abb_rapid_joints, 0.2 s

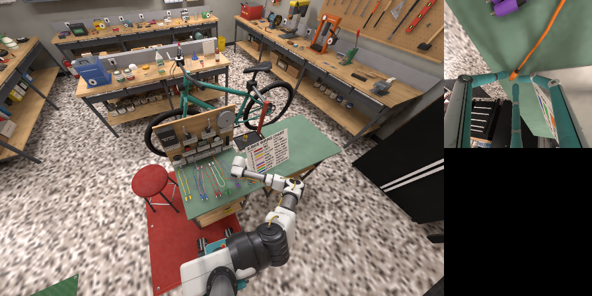R joints 44 53 -72 104 52 -106 86, 424 -419 27, -20 -44 -87, 82 -56 10, 21, tips 0 -29 199, 6 3 200, -15 2 202. Torso joints 487. Base. Camera 12 -32 1167, 57 -17 -80, -30 -95 -1
MoveAbsJ [44.0,52.9,-72.2,103.7,51.6,-105.8,85.6], vmax, fine, tool0;
g_MoveTo 21.0;
Set_thumb [0.0,-29.0,199.3];
Set_index [6.0,3.2,199.6];
Set_middle [-14.8,2.4,202.0];
Set_torso [487.4];
Set_base [0.0,0.0,0.0];

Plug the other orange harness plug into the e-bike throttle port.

MoveAbsJ [43.3,52.1,-72.6,101.7,50.7,-104.3,85.5], vmax, fine, tool0;
g_MoveTo 21.3;
Set_thumb [0.0,-29.4,199.7];
Set_index [5.1,3.5,199.8];
Set_middle [-14.4,2.5,202.1];
Set_base [0.1,0.0,0.0];
